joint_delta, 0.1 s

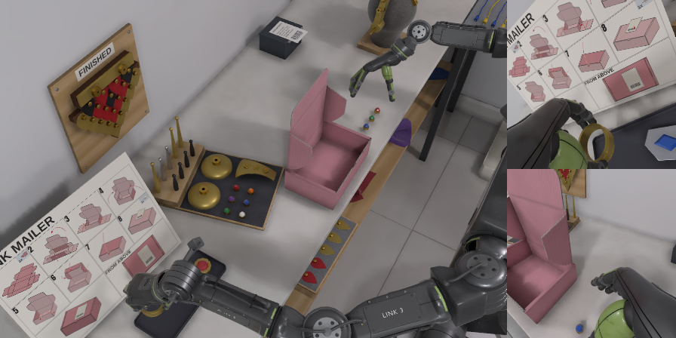R joints 100 74 -105 87 128 -55 -5, 491 -336 127, -22 50 -84, 96 28 -8, 96, tips 15 -12 123, 21 104 125, 4 106 125, -12 106 122, -28 104 102. L joints 75 50 -59 44 68 -60 2, 645 522 88, -1 0 -100, -98 -19 0, 52, tips 16 -15 124, 24 -82 125, 7 -82 125, -10 -41 57, -21 -40 52. Torso joints 325. Base. Camera 146 877 1262, 34 -54 -77, -85 -53 0

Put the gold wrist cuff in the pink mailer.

R500501500501499500500500t500500499i500502500m500500500r500500500l500499501 L478535501594492488559485t500486498i500501500m500512497r500500500l500499499
